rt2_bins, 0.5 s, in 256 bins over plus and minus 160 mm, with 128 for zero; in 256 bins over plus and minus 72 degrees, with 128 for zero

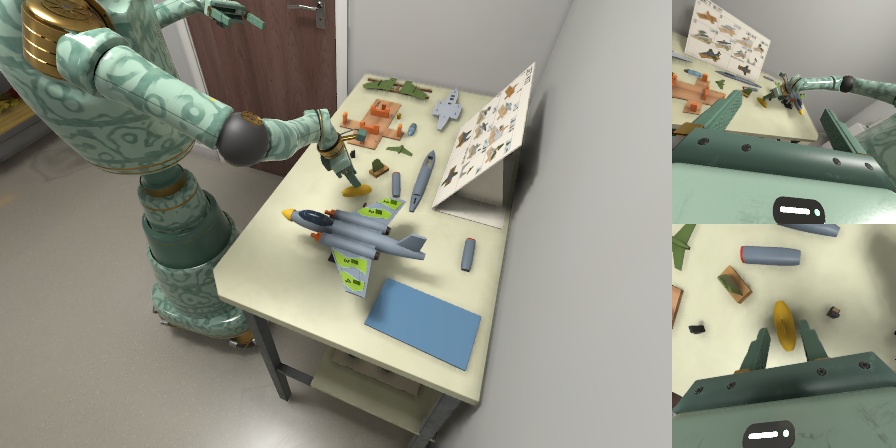R 548 -173 842, 46 0 -89, -1 -100 -1, 41. L 324 239 1128, 54 -84 -12, -77 -54 35, 110. Base. Camera 337 -935 1540, 13 65 -75, 98 -22 -2

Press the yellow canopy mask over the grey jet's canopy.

0 135 130 110 128 128 129 203 128 128 128 128 128 128 0 128 128 128
